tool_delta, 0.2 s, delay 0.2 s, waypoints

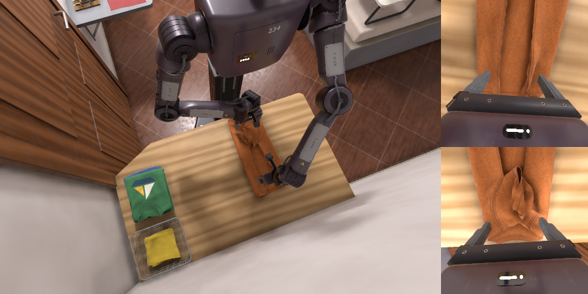R 147 1099 422, 5 99 -13, -92 0 -38, 106. L 245 1110 161, -5 99 13, 92 0 38, 106. Base. Camera 1159, 1 96 26, 100 -1 0

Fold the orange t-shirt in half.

R514506497502500485492 L499504498502500487492 B499500500
